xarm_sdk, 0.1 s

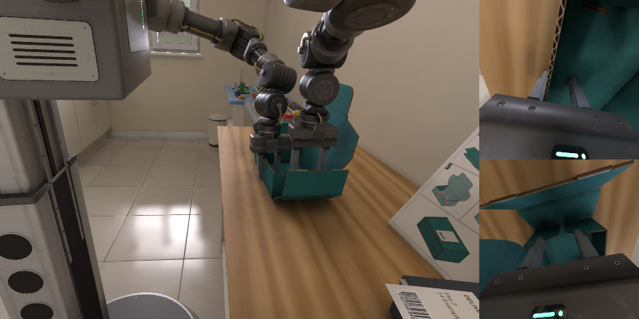R 512 -12 85, 2 0 -100, -100 7 -2, 58. L 455 121 15, 2 -12 -99, 100 -7 3, 38. Base. Camera 211 -578 366, 20 90 -39, 98 -19 5
right.set_servo_cartesian([512.3, -12.3, 85.2, -178.7, 0.1, -94.3])
right.set_gripper_position(449)
left.set_servo_cartesian([455.4, 120.7, 15.0, 178.4, 7.0, 85.7])
left.set_gripper_position(297)
base.move(0.0, 0.0, 0.0)

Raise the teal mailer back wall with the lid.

right.set_servo_cartesian([510.5, -12.7, 76.1, -180.0, 0.1, -94.2])
right.set_gripper_position(448)
left.set_servo_cartesian([456.6, 121.3, 9.9, 179.8, 6.9, 85.8])
left.set_gripper_position(382)
base.move(0.1, 0.0, 0.0)
